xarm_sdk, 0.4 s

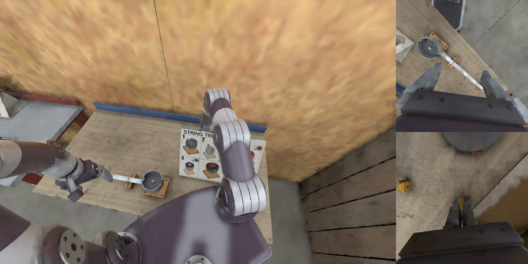R 467 -288 25, -1 0 -100, -97 -22 1, 10. L 319 242 323, 0 0 -100, 0 100 0, 94. Base. Camera 9 -30 884, 53 -24 -81, -41 -91 0
right.set_servo_cartesian([466.6, -288.4, 24.7, 179.7, 0.2, -77.1])
right.set_gripper_position(87)
left.set_servo_cartesian([319.0, 242.0, 322.5, -180.0, 0.0, 180.0])
left.set_gripper_position(850)
base.move(0.0, 0.0, 0.0)

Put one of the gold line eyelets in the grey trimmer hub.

right.set_servo_cartesian([466.7, -288.2, 40.7, 179.7, 0.1, -77.2])
right.set_gripper_position(0)
base.move(0.1, 0.0, 0.0)
